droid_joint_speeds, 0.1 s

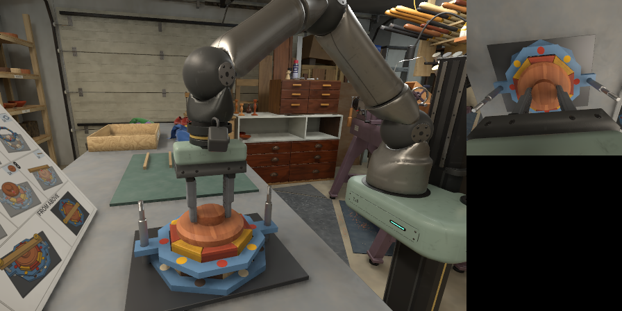R joints 12 40 38 90 -28 60 -59, 589 140 88, 1 0 -100, 100 5 1, 48. Torso joints 520. Base. Camera 646 517 293, -24 -93 -27, -97 24 1

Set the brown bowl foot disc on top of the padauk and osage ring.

[0.01, 0.00, 0.00, 0.00, 0.01, 0.00, 0.00, 0.43, -0.001, 0.000, 0.000, 0.00]
